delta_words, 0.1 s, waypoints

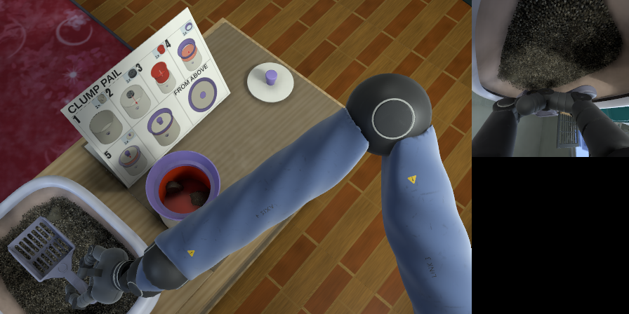R -349 1021 153, -71 70 11, -10 6 -99, 0, tips 0 -3 165, 15 -27 117, -15 32 178. Base. Camera 1173, 0 92 40, 100 0 0

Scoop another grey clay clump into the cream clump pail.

R right 15 tipnear 8 tipright 10t500506497i500500499m500483495 B500500498
